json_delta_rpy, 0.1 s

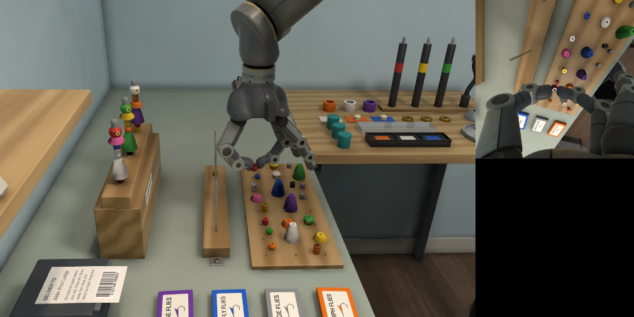R 571 51 112, 0 0 -100, -78 -62 0, 6, tips 0 -17 158, 30 110 168, 0 13 160, -30 110 168. Camera 370 827 538, 26 -85 -45, -95 -30 2

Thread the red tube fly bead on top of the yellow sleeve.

{"arm": {"position": {"x": 16.2, "y": -14.4, "z": 5.8}, "rotation": {"roll": 0.0, "pitch": -0.2, "yaw": -3.2}, "grip": 0.00}}
